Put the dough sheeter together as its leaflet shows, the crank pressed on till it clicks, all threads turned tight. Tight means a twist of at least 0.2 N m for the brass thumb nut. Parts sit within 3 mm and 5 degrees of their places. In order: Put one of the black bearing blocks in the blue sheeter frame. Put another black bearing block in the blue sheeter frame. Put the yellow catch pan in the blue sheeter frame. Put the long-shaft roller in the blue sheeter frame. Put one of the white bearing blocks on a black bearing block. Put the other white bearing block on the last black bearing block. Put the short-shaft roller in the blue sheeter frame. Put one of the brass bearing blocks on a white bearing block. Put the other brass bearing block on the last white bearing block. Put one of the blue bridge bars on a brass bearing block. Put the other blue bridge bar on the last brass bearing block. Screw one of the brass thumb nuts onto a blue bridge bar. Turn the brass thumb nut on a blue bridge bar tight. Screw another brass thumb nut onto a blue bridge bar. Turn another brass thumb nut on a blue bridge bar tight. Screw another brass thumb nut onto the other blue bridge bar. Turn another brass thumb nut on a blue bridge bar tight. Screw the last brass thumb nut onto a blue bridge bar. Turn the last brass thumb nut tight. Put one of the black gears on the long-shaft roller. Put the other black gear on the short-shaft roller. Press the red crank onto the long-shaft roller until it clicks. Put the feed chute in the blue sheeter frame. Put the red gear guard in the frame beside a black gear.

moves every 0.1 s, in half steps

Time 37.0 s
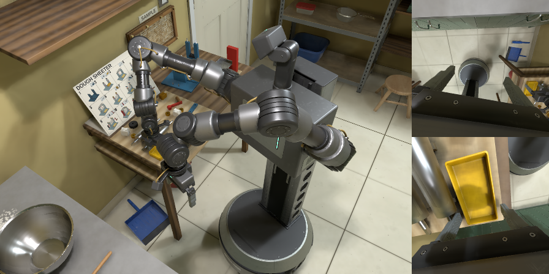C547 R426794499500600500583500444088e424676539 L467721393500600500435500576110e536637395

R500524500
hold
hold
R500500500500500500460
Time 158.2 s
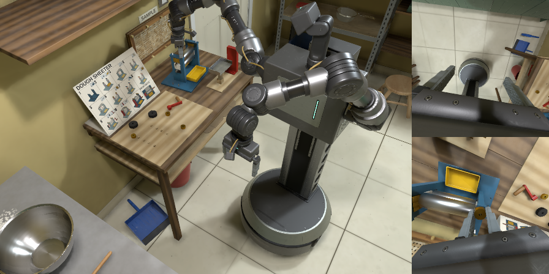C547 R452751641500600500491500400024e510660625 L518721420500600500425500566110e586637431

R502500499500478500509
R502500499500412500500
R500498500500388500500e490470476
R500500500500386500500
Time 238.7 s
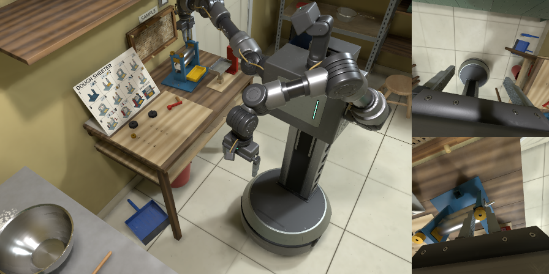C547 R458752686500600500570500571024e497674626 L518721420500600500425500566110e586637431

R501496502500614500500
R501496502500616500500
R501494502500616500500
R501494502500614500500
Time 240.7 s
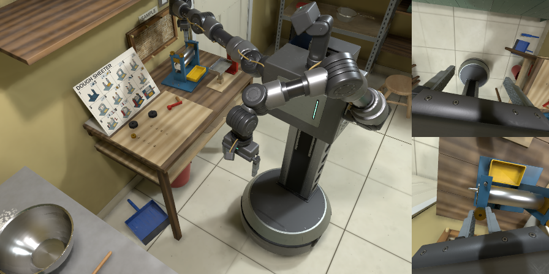C547 R458752686500600499488499401024e486694624 L517721420500600500425500566110e586637431

R504492500500542500500
R504492500500540500500
R504492500500532500500
R502498499500488500500
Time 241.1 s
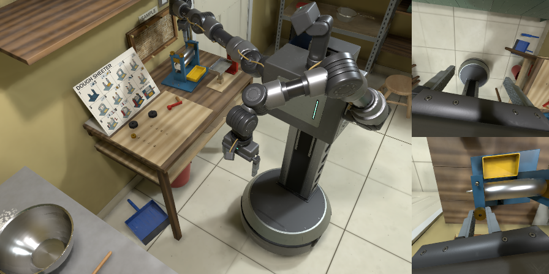C547 R458752686500600499467499406024e487694624 L517721420500600500425500566110e586637431

hold
hold
R502498499500498500500
hold
R503498498500504500500
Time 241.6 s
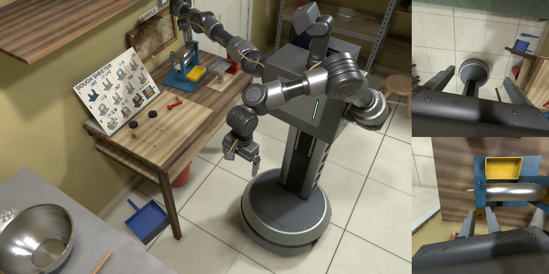C547 R458752686500600499475499403024e487693624 L518721420500600500425500566110e586637431

R503498498500516500500
R503498498500528500500
R503498498500532500500
R502498499500528500500
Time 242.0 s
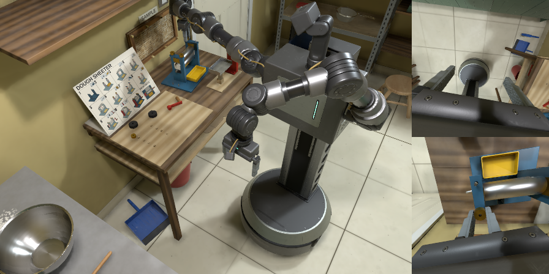C547 R458752686500600499461499408024e487694624 L518721420500600500425500566110e586637431

R502498499500518500500
hold
hold
hold
hold
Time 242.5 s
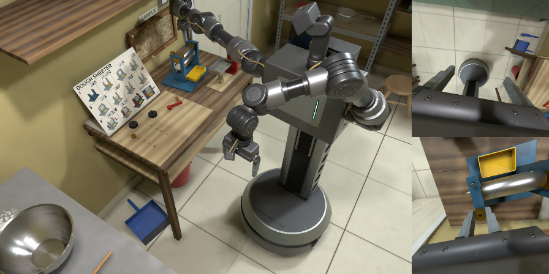C547 R458752686500600500455499411024e486694624 L518721420500600500425500566110e586637431

R503496498
hold
hold
hold
R503496498500502500512
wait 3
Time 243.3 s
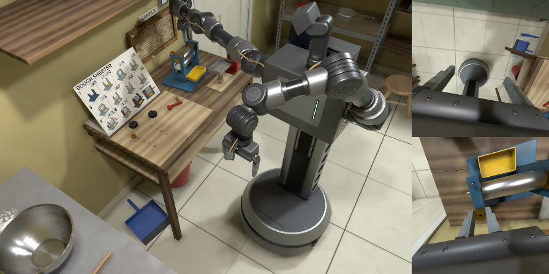C547 R458752686500600500454499411024e486694624 L518721420500600500425500566110e586637431

hold
hold
hold
hold
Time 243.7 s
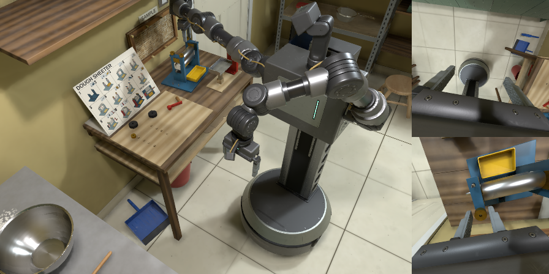C547 R458752686499600500454499411036e486694624 L518721419500600500425500566110e586637431

R500492500
R500470500e503476498
R502450499
R502444499
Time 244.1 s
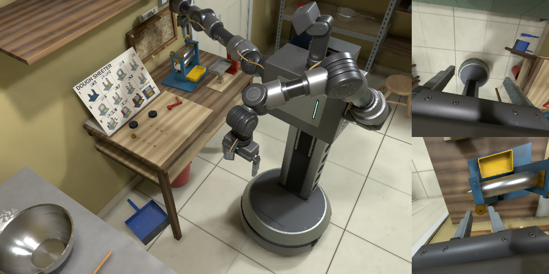C547 R458745686500600500454500411036e487690624 L518721420500600500425500566110e585637431

R501456497
R499478498
hold
hold
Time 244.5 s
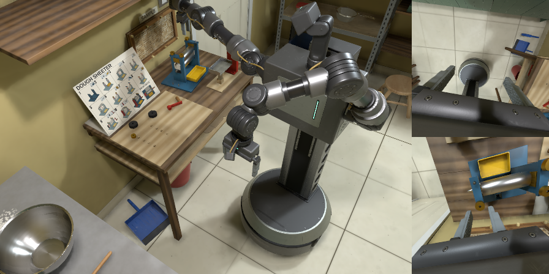C547 R458741686500600499454499411036e487687623 L518721420500600500425500566110e586637431

R503500501
hold
R502498499
B503500492
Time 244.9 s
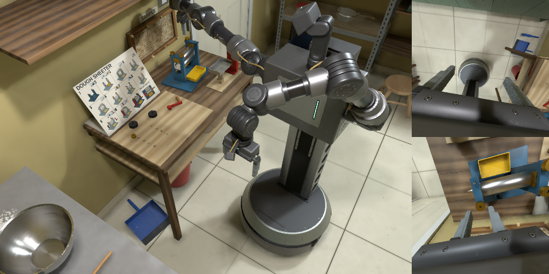C547 R459741686500600499454499411036e487687623 L518721419500600500425500566110e586637431

B510500476
R501500502 B517499457
L496502501 B521499444
R501500502 B523499440
